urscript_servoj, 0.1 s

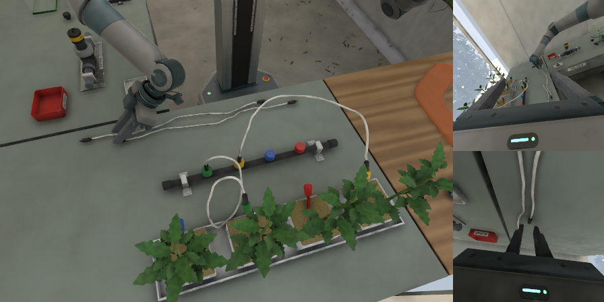R joints 80 65 -103 97 -132 98 -49, 546 -647 40, -3 -71 -71, 100 -4 0, 27. L joints 45 26 -16 114 -80 74 -43, 563 40 356, 6 -98 -19, -95 0 -31, 128. Torso joints 732. Camera 1051 -489 676, -47 17 -87, 33 94 1
servoj([1.3922, 1.1311, -1.7982, 1.6987, -2.3089, 1.7092, -0.8492]) # right
rq_move(201) # right
servoj([0.7903, 0.4556, -0.2760, 1.9960, -1.3876, 1.2964, -0.7550]) # left
rq_move(0) # left
set_torso([0.732])

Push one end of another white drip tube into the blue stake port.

servoj([1.3615, 1.1180, -1.8028, 1.6753, -2.3174, 1.6799, -0.8297]) # right
rq_move(207) # right
servoj([0.7901, 0.4558, -0.2756, 1.9971, -1.3875, 1.2962, -0.7546]) # left
